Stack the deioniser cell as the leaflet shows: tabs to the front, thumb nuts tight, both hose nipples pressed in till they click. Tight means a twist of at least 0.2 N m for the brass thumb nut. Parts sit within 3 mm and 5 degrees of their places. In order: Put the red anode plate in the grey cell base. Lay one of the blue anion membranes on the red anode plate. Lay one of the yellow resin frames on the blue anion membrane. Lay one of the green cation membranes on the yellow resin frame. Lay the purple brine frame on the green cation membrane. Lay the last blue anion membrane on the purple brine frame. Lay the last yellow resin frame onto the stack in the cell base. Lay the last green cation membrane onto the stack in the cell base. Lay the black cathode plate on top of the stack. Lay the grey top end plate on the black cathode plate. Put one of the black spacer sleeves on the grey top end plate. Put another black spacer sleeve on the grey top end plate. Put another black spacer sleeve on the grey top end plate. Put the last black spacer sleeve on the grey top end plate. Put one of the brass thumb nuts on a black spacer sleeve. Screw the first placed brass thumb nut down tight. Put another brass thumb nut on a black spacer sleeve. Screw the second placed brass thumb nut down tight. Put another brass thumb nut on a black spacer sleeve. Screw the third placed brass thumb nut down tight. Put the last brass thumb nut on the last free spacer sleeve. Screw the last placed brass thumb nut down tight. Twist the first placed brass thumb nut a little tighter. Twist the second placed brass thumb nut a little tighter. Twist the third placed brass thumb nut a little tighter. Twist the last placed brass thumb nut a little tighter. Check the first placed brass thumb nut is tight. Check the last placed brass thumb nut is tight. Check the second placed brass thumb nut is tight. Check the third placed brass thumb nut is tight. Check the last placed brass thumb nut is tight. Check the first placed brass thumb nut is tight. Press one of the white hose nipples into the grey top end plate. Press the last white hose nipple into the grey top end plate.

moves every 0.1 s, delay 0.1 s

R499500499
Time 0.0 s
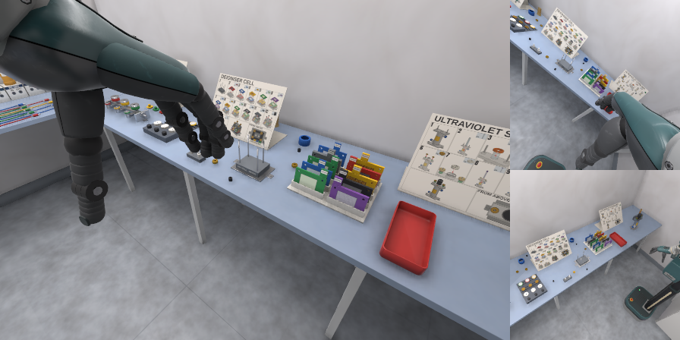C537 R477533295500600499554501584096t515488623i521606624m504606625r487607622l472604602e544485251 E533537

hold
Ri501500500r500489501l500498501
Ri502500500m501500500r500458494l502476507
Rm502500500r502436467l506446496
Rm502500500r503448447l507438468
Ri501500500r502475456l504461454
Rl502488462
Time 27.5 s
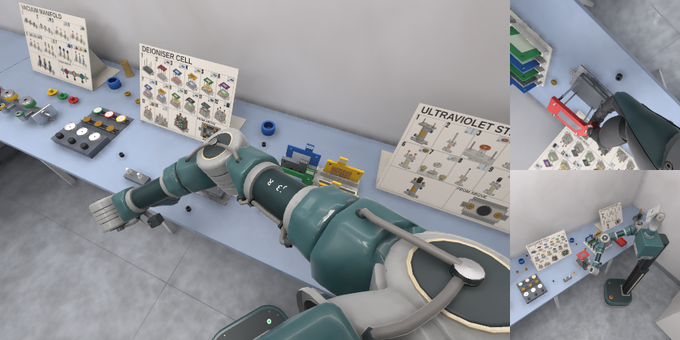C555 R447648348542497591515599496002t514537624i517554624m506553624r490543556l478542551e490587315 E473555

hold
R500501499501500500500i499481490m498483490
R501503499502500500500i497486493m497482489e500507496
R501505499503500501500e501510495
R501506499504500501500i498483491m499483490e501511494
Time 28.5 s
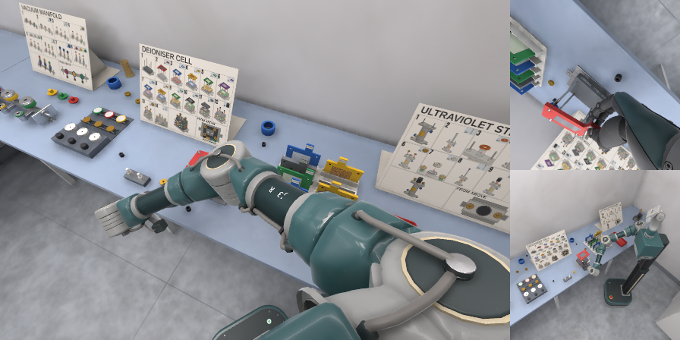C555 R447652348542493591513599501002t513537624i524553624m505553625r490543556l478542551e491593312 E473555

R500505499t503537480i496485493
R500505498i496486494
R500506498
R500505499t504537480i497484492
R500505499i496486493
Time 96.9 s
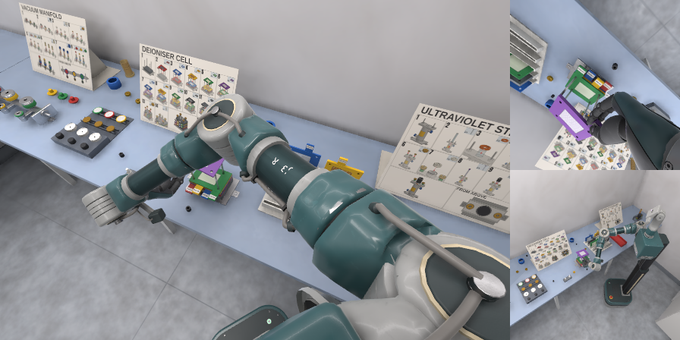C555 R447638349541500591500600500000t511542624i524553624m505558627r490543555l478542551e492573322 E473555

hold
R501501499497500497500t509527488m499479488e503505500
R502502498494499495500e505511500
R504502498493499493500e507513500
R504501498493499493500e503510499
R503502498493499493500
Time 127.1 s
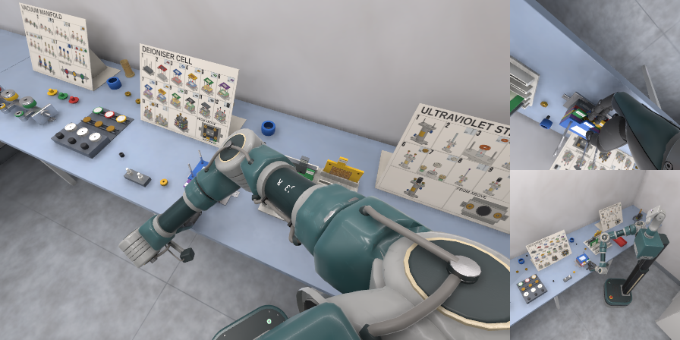C555 R459660334539502592496600500020t515530624i524564625m506564625r490540566l478539560e498590319 E473555

R526479489485500506500
R528476488483500507500
R529474487482500508500
R530473487482500508500
R531474487481501507500
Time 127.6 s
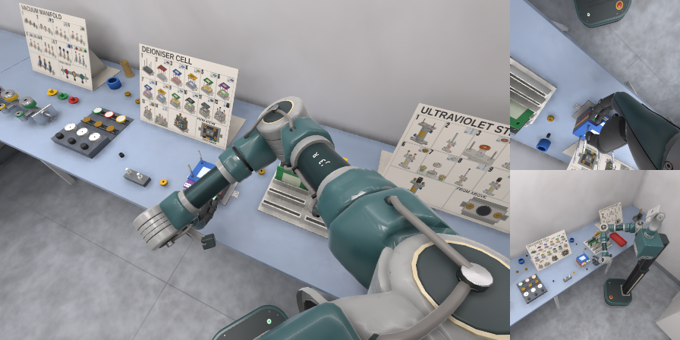C555 R473649328535535587482594470023t515528624i524566625m506566625r490540566l478539560e522579332 E473555

R532475489481501507500
R533476491481500507500
R536478494482500507500
R539480498482500507500e568479495
R544484506482501507500e575478487
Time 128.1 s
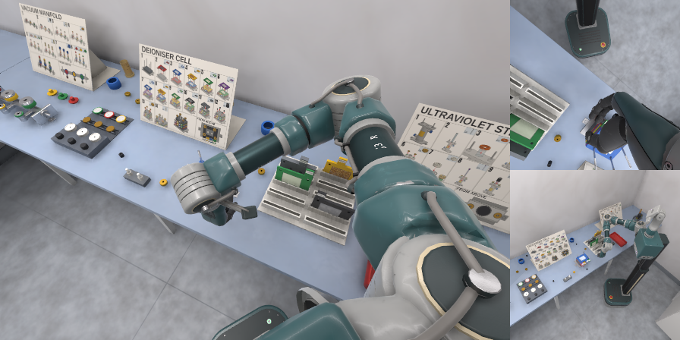C555 R490638324529564571472577442023t515528624i524566625m506566625r490540566l478539560e553570335 E473555

R548488512482500507500e580478478
R552494519483500507500e577482469
R552497525484500506500e569484465
R552500528486500505500e555487465
R551501529487500505500e545487467
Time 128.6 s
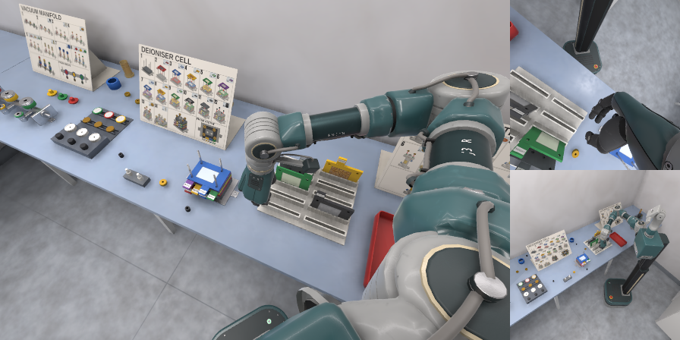C555 R512636332521583551465555425023t515528624i524566625m506566625r490540566l478539560e582563324 E473555

R552502528487500505500
R552502528486500505500
R552502528486500505500
R551502528487500505500
R551502529487500505500
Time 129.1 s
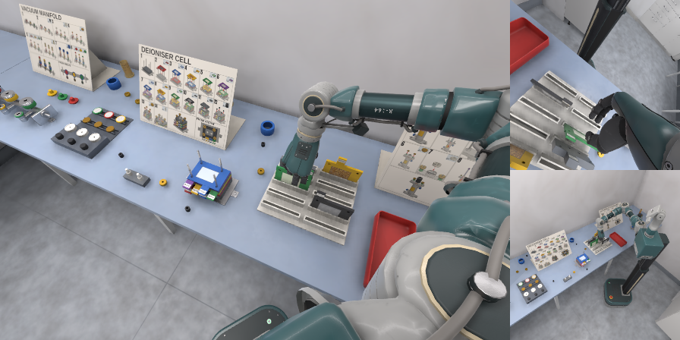C555 R540637348512595528460530414023t515528624i524566625m506566625r490540566l478539560e600558309 E473555

R551502528487499505500
R547501526488499505500
R542501523489500504500
R536501519491500503500
R530501516493500502500
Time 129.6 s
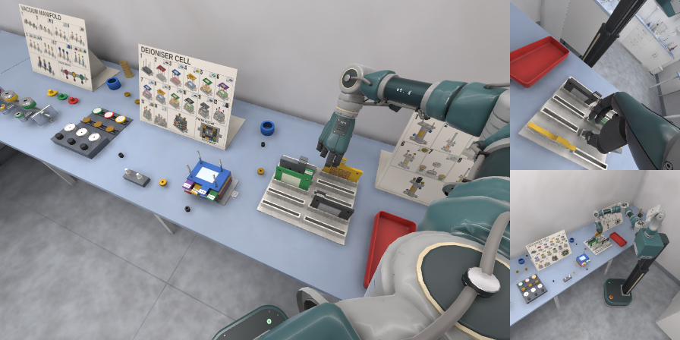C555 R562639360503600508458508409023t515528624i524566625m506566625r490540566l478539560e597560311 E473555

R523501512494500502500
R517500508496500501500
R511500505497499501500
R507499502
hold
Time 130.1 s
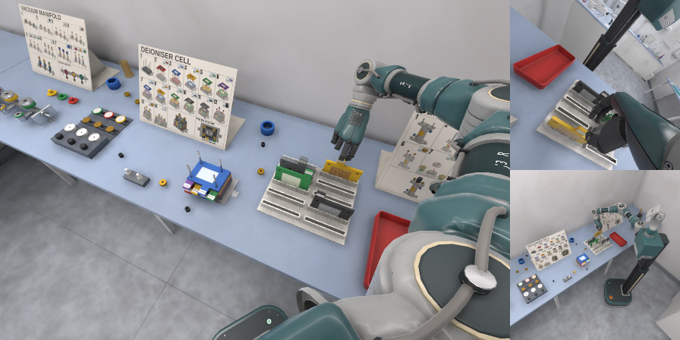C555 R570639364500600500459500409023t515528624i524566625m506566625r490540566l478539560e593562315 E473555

hold
hold
R499500499
hold
hold
hold
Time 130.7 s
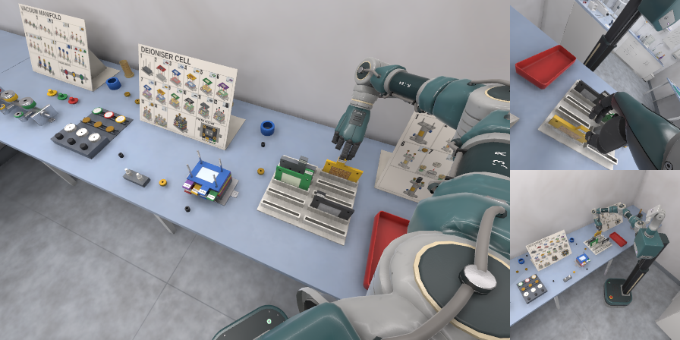C555 R571639365500600501459501409023t515528624i524566625m506566625r490540566l478539560e593562315 E473555

hold
hold
hold
R499498498
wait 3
R500510498500501500500
R500519498499501500500
R500523497e490507507
